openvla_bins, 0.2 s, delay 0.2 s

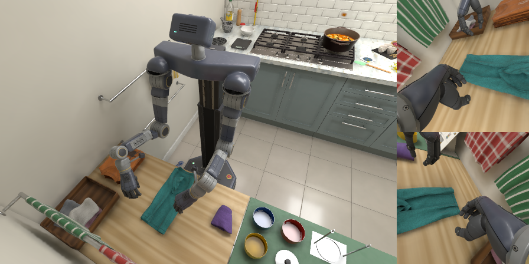R -318 310 1062, 14 64 76, 25 72 -65, 30, tips 15 24 125, 21 69 126, 4 69 125, -12 70 122, -28 72 109. L -70 358 1010, 3 60 80, 95 -27 17, 30, tips 15 -24 124, 21 -69 125, 4 -69 125, -13 -70 122, -28 -72 109. Base. Camera 1899, -6 -66 -75

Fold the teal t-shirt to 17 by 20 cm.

134 139 126 129 136 131 80 128 128 128 128 128 128 128 128 128 128 128 128 128 128 128 110 141 124 131 121 123 80 128 128 128 128 128 128 128 128 128 128 128 128 128 128 128 128 128 128
